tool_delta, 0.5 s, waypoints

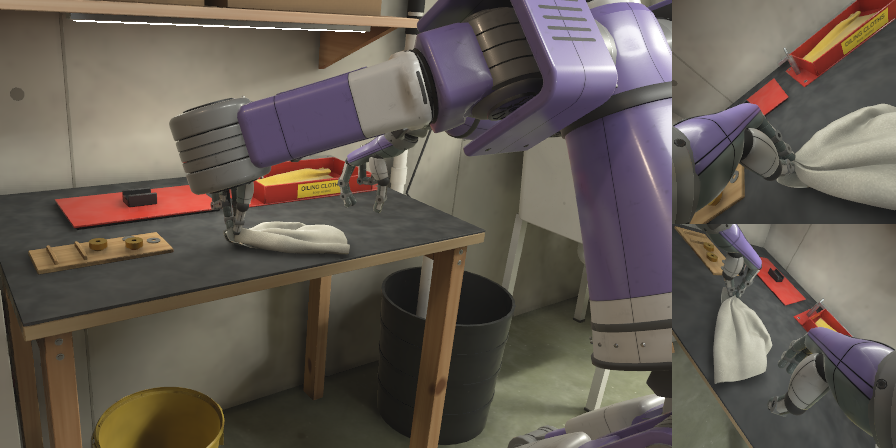R 76 356 1121, 3 100 -3, -82 4 57, 45, tips 15 17 125, 24 77 125, 6 77 125, -10 40 66. L -161 397 1068, -2 100 5, 51 5 -86, 0, tips 15 -34 125, 22 -46 124, 8 -47 125, -10 -43 56. Base. Camera 433, 2 34 94, 100 -7 0

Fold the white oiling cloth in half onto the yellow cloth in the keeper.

R575504521493500520486t500510498i500494499m500494499r500500500 L500500500t503476491i498508496m497510494r500501501 B500500500
